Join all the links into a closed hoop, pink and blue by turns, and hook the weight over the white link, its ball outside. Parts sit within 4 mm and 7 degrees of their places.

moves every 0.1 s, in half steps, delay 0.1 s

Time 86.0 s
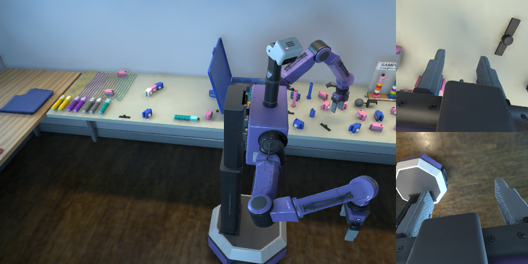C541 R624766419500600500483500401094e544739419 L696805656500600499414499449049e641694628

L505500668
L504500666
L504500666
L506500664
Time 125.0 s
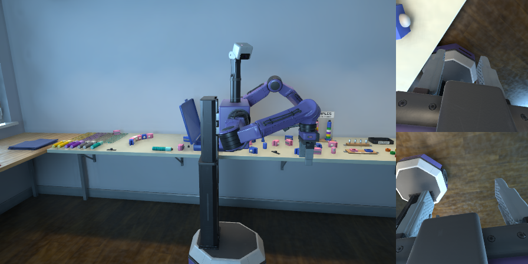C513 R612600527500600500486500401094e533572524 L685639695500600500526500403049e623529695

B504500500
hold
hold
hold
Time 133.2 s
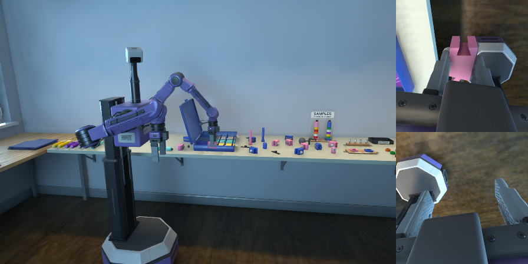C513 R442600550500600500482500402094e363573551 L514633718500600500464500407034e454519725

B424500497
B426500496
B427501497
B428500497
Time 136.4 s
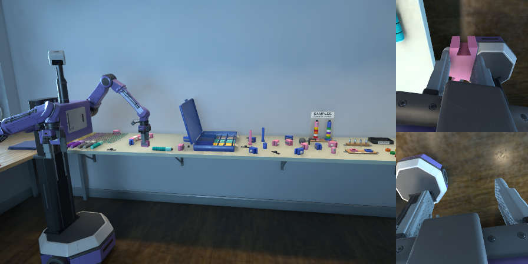C513 R321600571500600500479500402094e242573575 L397633737500600500461500408034e338519746

L445498594500522500500
L430498619500530500500
L421500634501534502500
L415500640501536502500
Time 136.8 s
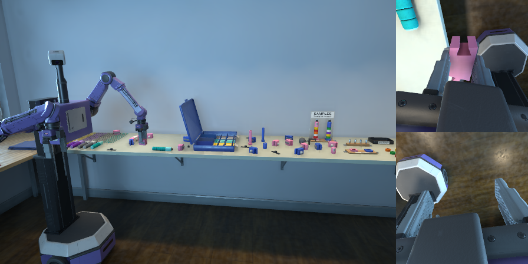C513 R321600572500600500479500402094e242573575 L387633755501600500448500415034e333513758

L414500643501536502500
L414500643501536502500
L412500644503536501500
L412500644503536501500
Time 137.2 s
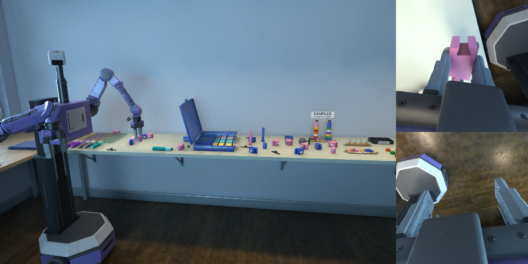C513 R321600572500600500479500402094e242573575 L373633778500600500431500427034e325508775

L414500643503536501500
L418500637503534501500e437496578
L428500620503530501500e454496547
L441500595503524501500e473496518
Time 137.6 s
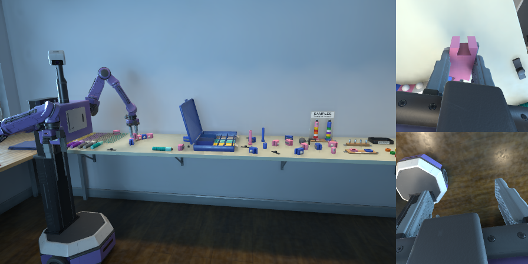C513 R321600572500600500479500402094e242573575 L359633800501600500418500442034e315507789

L464498560503516501500e491496499
L482498531e500498494
Le502498495
L500500504500500500500
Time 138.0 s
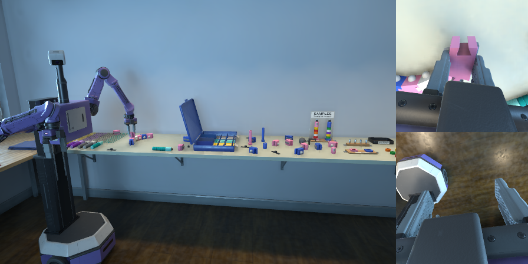C513 R321600572500600500479500402094e242572575 L355633807500600500414500448034e314507789

hold
hold
hold
L500522500
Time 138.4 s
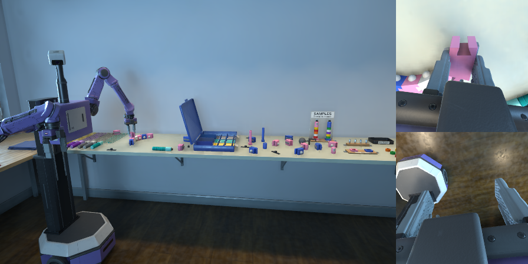C513 R321600572500600500479500402094e242572575 L355633808500600500415500448034e314507789

L499544498
L499556498
L500552500
L500550500
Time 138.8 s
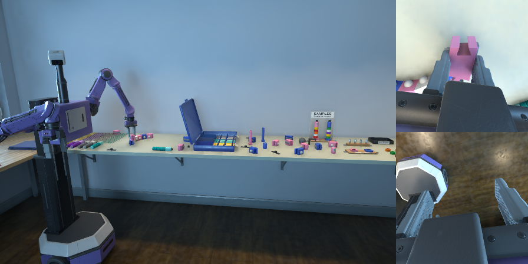C513 R321600572500600500479500402094e242572575 L355640808500600500415500448034e320510792

L500550500
L500554500
L498556501
L498542501
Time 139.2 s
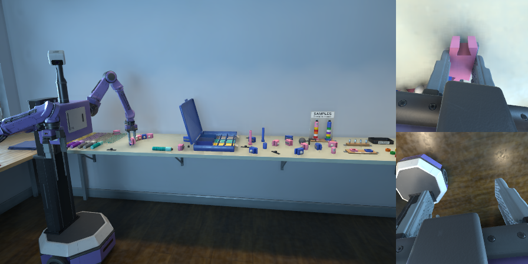C513 R321600572500600500479500402094e242572575 L355649808500600500415500448034e327516795

hold
hold
hold
hold
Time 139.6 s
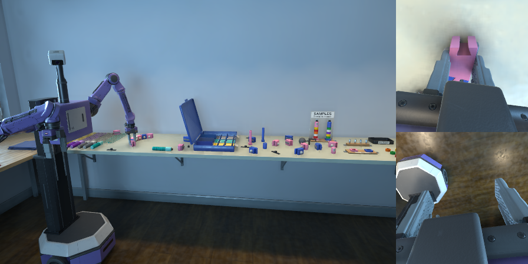C513 R321600572500600500479500402094e242572575 L354652808500600500415500448034e329518796

hold
L500500500500500500515
L500500500
hold
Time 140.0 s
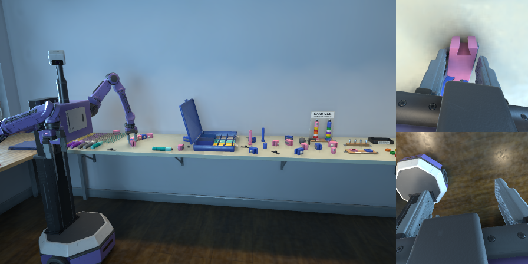C513 R321600572500600500479500402094e242572575 L354652808500600500415500448049e329518796

hold
L502482499
L501450497
L517430472
L542434427
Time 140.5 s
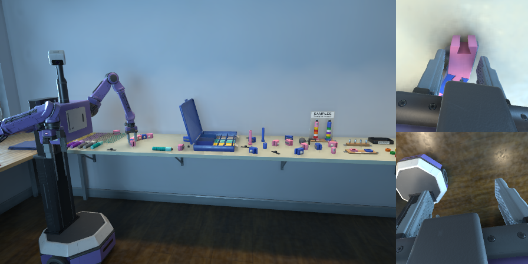C513 R321600572500600500479500402094e242572575 L355648807500600500415500448049e324514793

L567454384
L586478357
L593492346
L593498341
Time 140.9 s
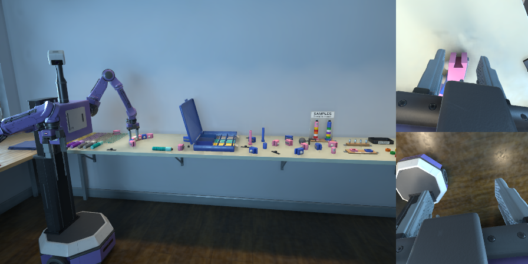C513 R321600572500600500479500402094e242572575 L366640790500600501415501448049e329511778

L592498339e548522401
L594498339e544528402
L594498339e541534404
L594500339e538540409
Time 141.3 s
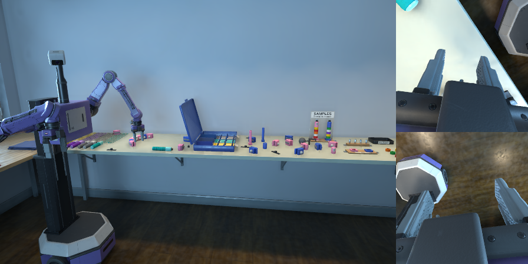C513 R321600572500600500479500402094e242573575 L381639764500600501415501448049e336515762

L585500353e534542419
L572500376e529540434
L552498410
L529498449
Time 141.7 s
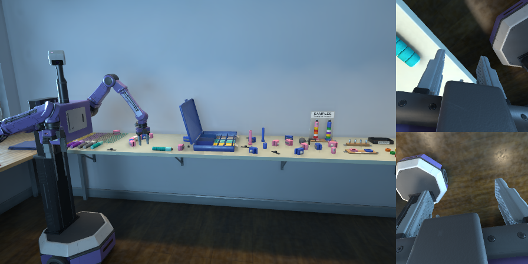C513 R321600571500600500479500402094e242572575 L395639741500600501415500448049e341521749

hold
hold
L502500499
hold
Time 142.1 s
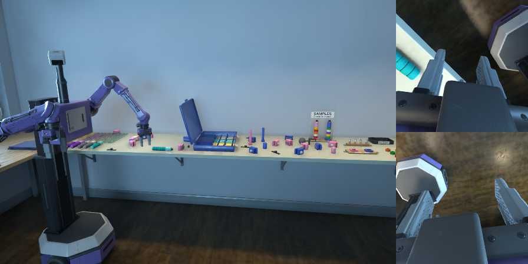C513 R321600572500600500479500402094e242572575 L397639737500600501415500448049e342522748

hold
B502500500
B505500500
B510500500
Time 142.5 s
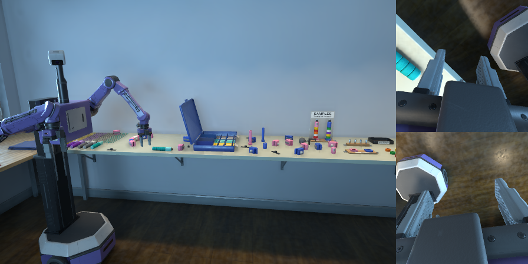C513 R322600571500600500479500402094e243572575 L398639737500600500415501448049e343522748

B514500500
B518500501
B521500501
B525500501
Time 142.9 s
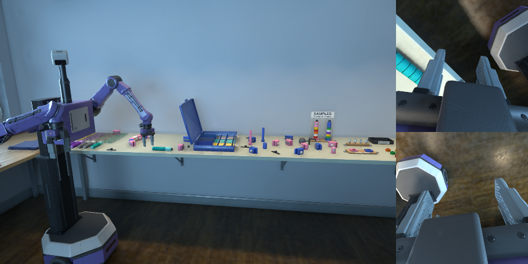C513 R329600570500600500479500402094e250572573 L405639735500600500415501448049e350522747

B529500501
B533500501
B537500501
B540500502
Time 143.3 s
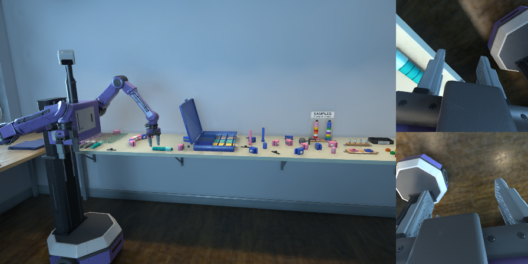C513 R342600567500600500479500402094e263572570 L418639733500600500415501448049e363522744

B543500502
B546500502
B550500501
B553500502
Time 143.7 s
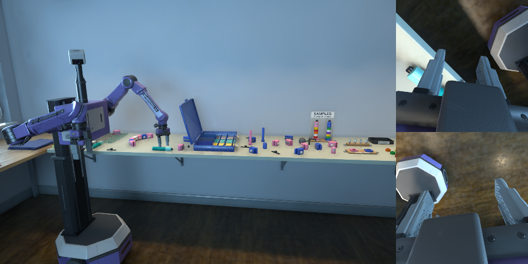C513 R362600564500600500480500402094e283572566 L437639730500600500415501447049e382522741

B556500502
B559500502
B562500502
B564500502
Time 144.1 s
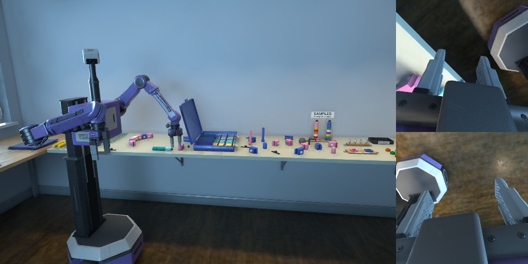C513 R387600559500600500480500402094e308572561 L461639725500600500415501447049e406522736

B566500502
B568500502
B570500502
B571500502
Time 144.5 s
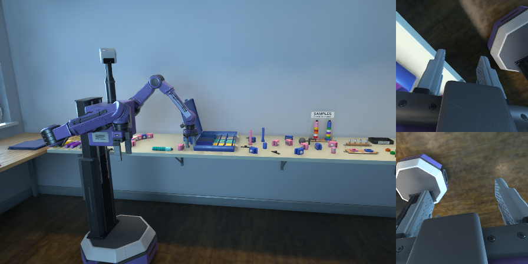C513 R416600554500600500481500402094e336572556 L489639721500600500416501446049e433522731

B573500503
B575500503
B576500503
B577500502
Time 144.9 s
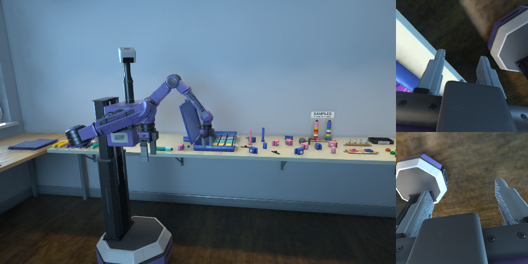C513 R448600548500600500482500402094e368572550 L519639716500600500416501446049e464522726

B578500503
B578500503
B578501503
B578500502
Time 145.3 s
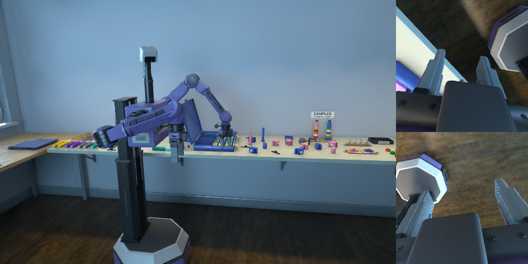C513 R481600543500600500483500402094e402572544 L552639711500600500416500445049e496522720

B579500501
B579500501
B578500503
B577500502
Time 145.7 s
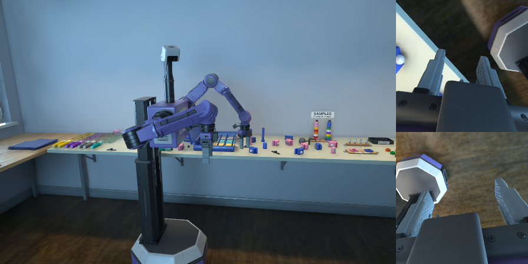C513 R515600538500600500483500401094e435572538 L584639706500600500417500445049e529522715

B576500503
B575501503
B574501503
B572500501
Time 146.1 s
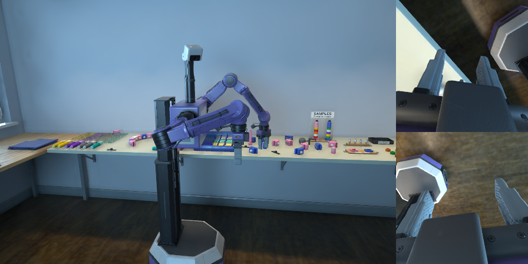C513 R547600533500600500484500401094e468572532 L615639702500600500417500444049e559522711

B571500500
B569500501
B567500502
B564500502
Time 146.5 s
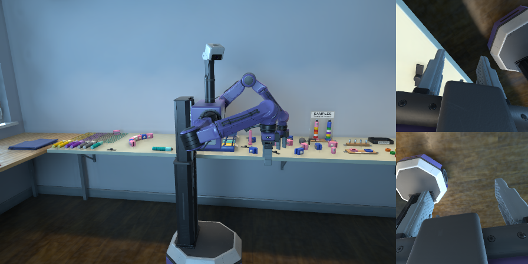C513 R577600528500600500484500401094e497572528 L644639697500600500417500444049e588522706

B562500502
B560500502
B557500502
B554500502
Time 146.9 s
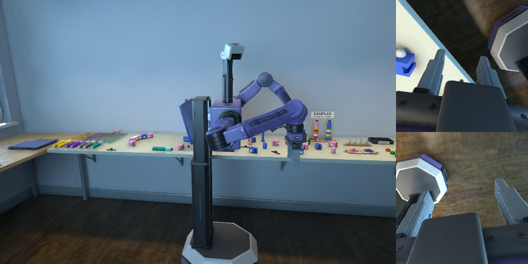C513 R603600525500600500485500401094e523572524 L669639694500600500418500443049e613522702

B551500502
B548500502
B544500502
B541500501
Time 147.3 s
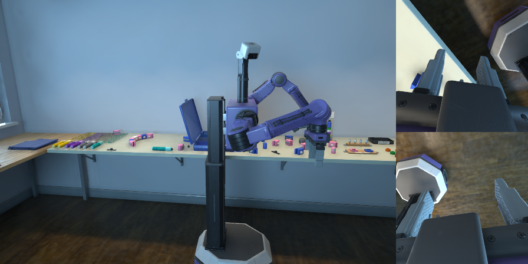C513 R624600522500600500485500401094e544572520 L689639692500600500418500443049e633522700

B538500501
B534500501
B530500501
B527500501
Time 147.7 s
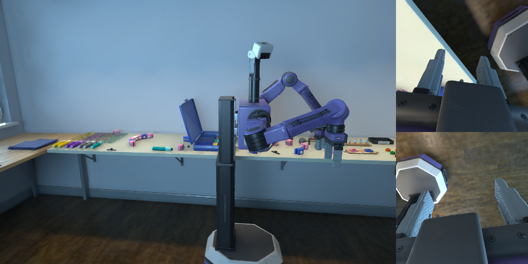C513 R639600520500600500485500401094e559572518 L704639690500600500418500443049e648522698

B523500501
B519500500
B515500500
B511500500
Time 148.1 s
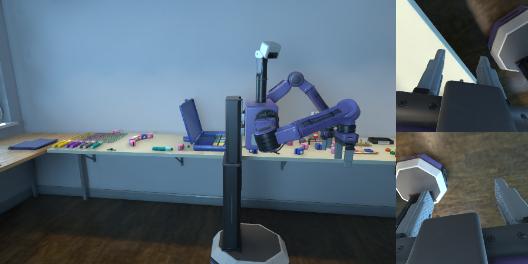C513 R647600519500600500486500401094e568572517 L712639689500600500418500442049e656522697

B507500500
hold
hold
hold
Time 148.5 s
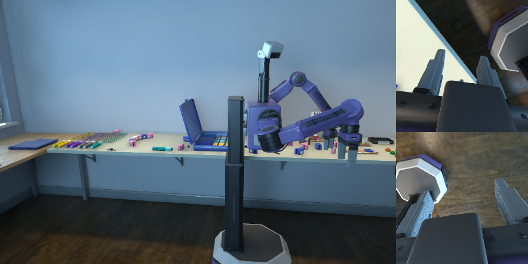C513 R649600519500600500486500401094e569572517 L714639689500600500418500442049e658522697

L494500533500498500500
L490500571500496500500
L484500619500492500500
L479500649500490500500
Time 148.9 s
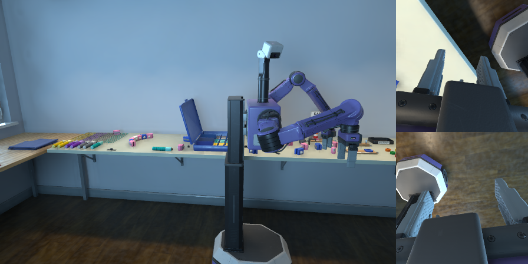C513 R649600519500600500486500401094e569572517 L712639698500600500419500441049e657521702

L474500670500490500500
L472500675500490500500
L471500678500490500500
L471500678500488500500
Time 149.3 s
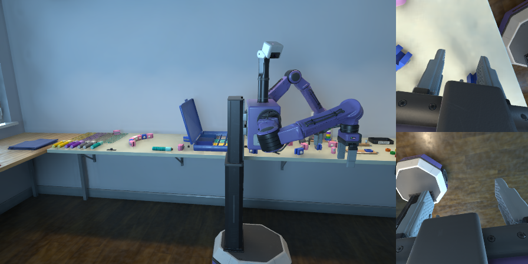C513 R649600519500600500486500401094e569572517 L708639726501600500423500436049e655519719

L472500680503488501500
L472500680503488501500e480516588
L472500680503488501500e479522586
L472498680502490499500e477528587
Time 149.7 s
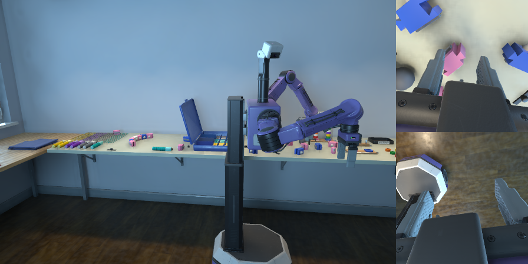C513 R649600519500600500486500401094e569573517 L703639755500600500427500431049e652521735

L472498682502490499500
L472500682502490499500
L472500682500488500500
L472498680501488502500
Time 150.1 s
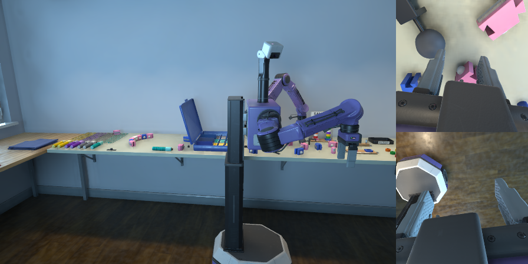C513 R649600519500600500486500401094e569573517 L699639784500600500432500427049e647528750

L474498679503488501500
L473498673502490499500
L477498652502490499500
L482498622502492499500
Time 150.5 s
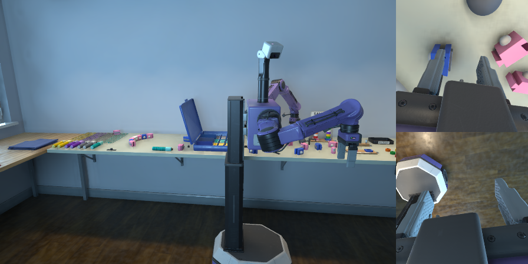C513 R649600519500600500486500401094e569573517 L694639812500600499436499423049e644540762

L490498577
L496498538
hold
hold
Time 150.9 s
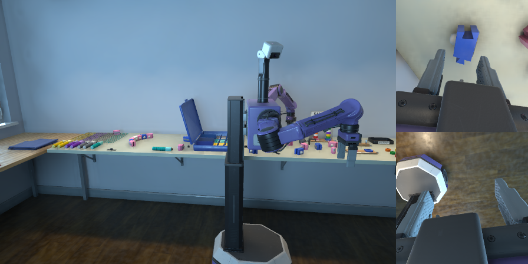C513 R649600519500600500486500401094e569573517 L693639822500600500438500422049e643546766

hold
hold
L500526496
L500552489
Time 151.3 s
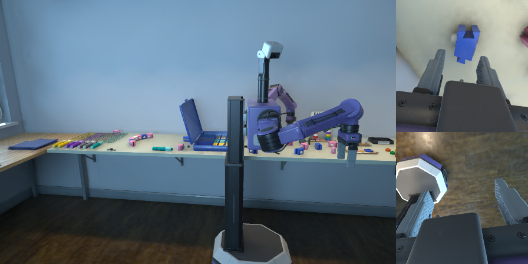C513 R649600519500600500486500401094e569573517 L693640822500600500438500422049e644547766

L499570487
L500570494
L499548498
hold
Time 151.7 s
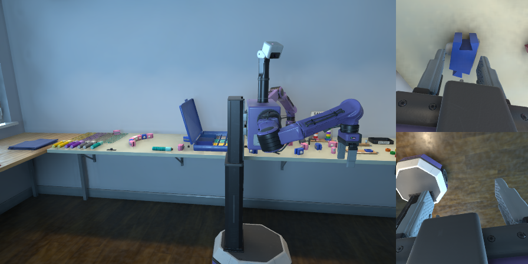C513 R649600519500600500486500401094e569573517 L693651821500600500438500422049e645552767

hold
hold
hold
hold
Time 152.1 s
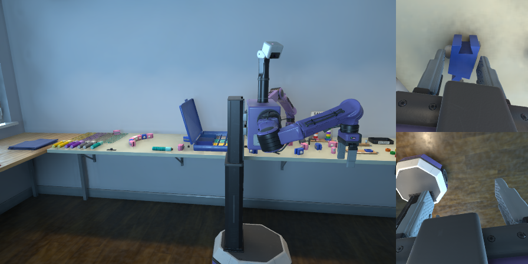C513 R649600519500600500486500401094e569573517 L693652821500600500438500422049e645553767

L500502500500500500460
L500500500500500500460
L500500500500500500460
L500500500500500500490
L502482499500500500490
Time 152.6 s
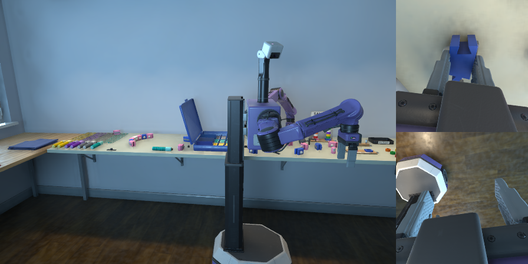C513 R649600519500600500486500401094e569573517 L693652821500600500438500422034e645553767

L502450499500500500490
L505418481
L508398449
L512406407
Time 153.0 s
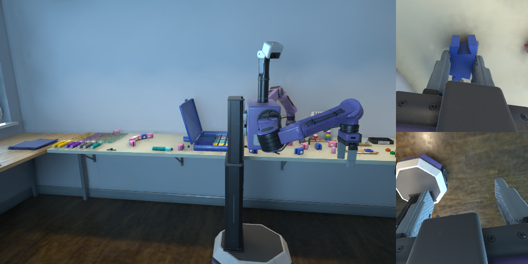C513 R649600519500600500486500401094e569573517 L694644819501600500438501422034e644544764

L517430368
L522460342
L525482328
L525494323
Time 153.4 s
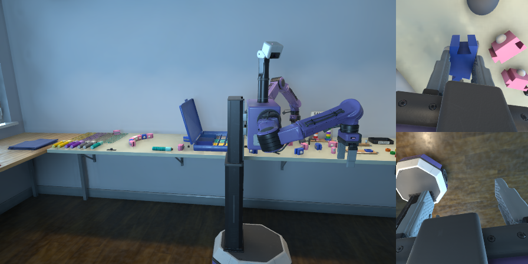C513 R649600519500600500486500401094e569573517 L697633798501600501438501422034e644528752

L526500321
L526502319e524454406
L526502319e525462401
L526504319e525470401
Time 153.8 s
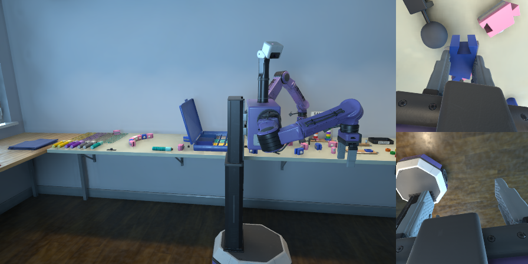C513 R649600519500600500486500401094e569572517 L701632770500600501438501422034e648519737

L526504319e520478401
L526504319e518484402
L526504319e516490401
L526504319e514496402
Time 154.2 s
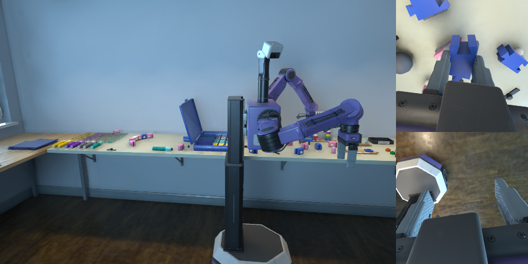C513 R649600519500600500486500401094e569573517 L706632741500600501438501421034e651516720

L526502319e511502400
L526502321e509506401
L525502322e508512404
L522504336e506516413
